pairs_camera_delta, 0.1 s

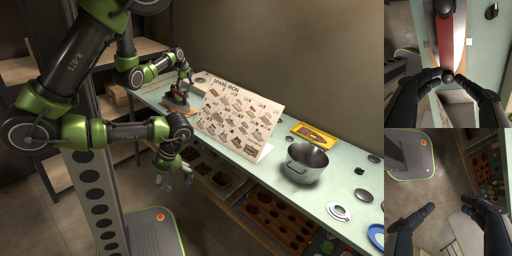R -49 191 798, 25 72 65, 90 -41 11, 49, tips 0 -34 146, 12 32 147, -12 32 147. L -44 -219 1374, -5 81 58, 82 -29 49, 23, tips 0 21 146, 12 -18 146, -12 -20 147. Base. Camera 775, 4 -81 -59

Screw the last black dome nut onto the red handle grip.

R: position x=+0 y=+0 z=+0 rotation rx=-0.1 ry=+0.0 rz=+0.0 grip=+1 thumb thumb_x=+0 thumb_y=+0 thumb_z=+0 index index_x=+0 index_y=+0 index_z=+0 middle middle_x=+0 middle_y=+0 middle_z=+0 | L: position x=+1 y=-1 z=+0 rotation rx=+1.5 ry=-9.9 rz=-7.5 grip=-6 thumb thumb_x=+0 thumb_y=-1 thumb_z=+0 index index_x=+0 index_y=+6 index_z=+0 middle middle_x=+0 middle_y=+5 middle_z=+0 | base forward=+0 left=+0 turn_left=+0.0
